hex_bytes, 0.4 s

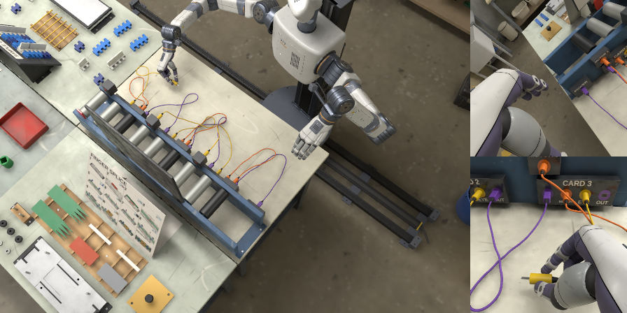R -353 1821 1137, 37 80 -48, -79 0 -61, 3, tips 16 34 125, 16 58 126, 6 45 63, -10 43 56, -22 41 51. L 206 1463 653, 0 100 0, 76 0 65, 96, tips 15 12 123, 21 -106 124, 4 -106 125, -13 -107 122, -28 -104 102. Base. Camera 1880, -3 93 38, 100 3 0

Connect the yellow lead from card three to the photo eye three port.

82A9236485E87F4AD5FFF800800800800800800800800800800800800800800800800800800800800800000800800800800800800800800800800800800800800800800800800
